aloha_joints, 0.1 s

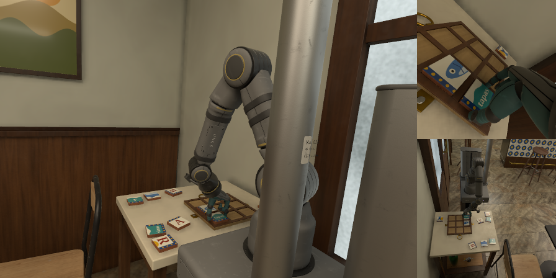R joints -18 21 -7 137 121 -41 -25, 362 -50 25, 11 0 -99, 2 -100 0, 36, tips 13 6 104, 13 72 105, 5 38 53. Torso joints 533. Base. Camera -251 393 405, 84 -52 -15, -52 -85 8
[-0.321, 0.368, -0.123, 2.391, 2.104, -0.722, -0.434, 0.45, 0.013, 0.006, 0.104, 0.013, 0.072, 0.105, 0.005, 0.038, 0.053, 0.533, 0.000, 0.000, 0.000]

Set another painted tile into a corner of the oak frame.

[-0.317, 0.340, -0.118, 2.396, 2.122, -0.735, -0.461, 0.48, 0.013, 0.004, 0.104, 0.013, 0.074, 0.105, 0.005, 0.037, 0.053, 0.533, 0.000, 0.000, 0.000]
